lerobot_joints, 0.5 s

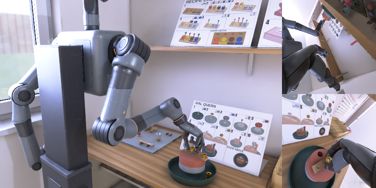R joints -33 4 -14 123 -35 -77 71, 341 -328 133, 1 1 -100, 47 -88 -1, 18, tips 17 29 124, 25 64 125, 6 64 124, -14 43 56. L joints -53 13 -20 62 -9 104 -91, 92 266 113, 88 34 32, -28 93 -22, 96, tips 17 13 122, 29 -106 123, 6 -107 125, -18 -107 121. Torso joints 852. Base. Camera -547 -792 614, 73 64 -23, 66 -75 0
{"right_j1.pos": -32.9, "right_j2.pos": 4.2, "right_j3.pos": -14.4, "right_j4.pos": 122.9, "right_j5.pos": -35.4, "right_j6.pos": -76.7, "right_j7.pos": 71.0, "right_grip.pos": 19, "right_thumb_x.pos": 16.8, "right_thumb_y.pos": 29.0, "right_thumb_z.pos": 123.6, "right_index_x.pos": 25.0, "right_index_y.pos": 63.9, "right_index_z.pos": 124.8, "right_middle_x.pos": 5.6, "right_middle_y.pos": 63.7, "right_middle_z.pos": 124.1, "right_ring_x.pos": -13.6, "right_ring_y.pos": 43.3, "right_ring_z.pos": 56.1, "left_j1.pos": -52.6, "left_j2.pos": 13.3, "left_j3.pos": -19.8, "left_j4.pos": 62.4, "left_j5.pos": -9.4, "left_j6.pos": 103.7, "left_j7.pos": -90.6, "left_grip.pos": 100, "left_thumb_x.pos": 16.8, "left_thumb_y.pos": 12.6, "left_thumb_z.pos": 122.0, "left_index_x.pos": 29.1, "left_index_y.pos": -106.0, "left_index_z.pos": 123.5, "left_middle_x.pos": 5.6, "left_middle_y.pos": -106.9, "left_middle_z.pos": 124.6, "left_ring_x.pos": -18.0, "left_ring_y.pos": -107.0, "left_ring_z.pos": 121.0, "t1.pos": 851.8, "forward.pos": 0.0, "left.pos": 0.0, "turn_left.pos": 0.0}

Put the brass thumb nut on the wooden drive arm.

{"right_j1.pos": -24.3, "right_j2.pos": 6.7, "right_j3.pos": -16.9, "right_j4.pos": 117.7, "right_j5.pos": -36.0, "right_j6.pos": -97.1, "right_j7.pos": 94.7, "right_grip.pos": 4, "right_thumb_x.pos": 17.9, "right_thumb_y.pos": 41.9, "right_thumb_z.pos": 120.4, "right_index_x.pos": 24.0, "right_index_y.pos": 54.2, "right_index_z.pos": 121.9, "right_middle_x.pos": 5.6, "right_middle_y.pos": 56.7, "right_middle_z.pos": 121.5, "right_ring_x.pos": -13.5, "right_ring_y.pos": 43.4, "right_ring_z.pos": 56.0, "left_j1.pos": -52.7, "left_j2.pos": 13.3, "left_j3.pos": -19.8, "left_j4.pos": 62.4, "left_j5.pos": -9.5, "left_j6.pos": 103.8, "left_j7.pos": -90.6, "left_grip.pos": 100, "left_thumb_x.pos": 16.8, "left_thumb_y.pos": 12.6, "left_thumb_z.pos": 122.0, "left_index_x.pos": 29.1, "left_index_y.pos": -105.9, "left_index_z.pos": 123.5, "left_middle_x.pos": 5.6, "left_middle_y.pos": -106.9, "left_middle_z.pos": 124.6, "left_ring_x.pos": -18.0, "left_ring_y.pos": -107.0, "left_ring_z.pos": 121.0, "t1.pos": 851.5, "forward.pos": 0.0, "left.pos": 0.0, "turn_left.pos": 0.0}
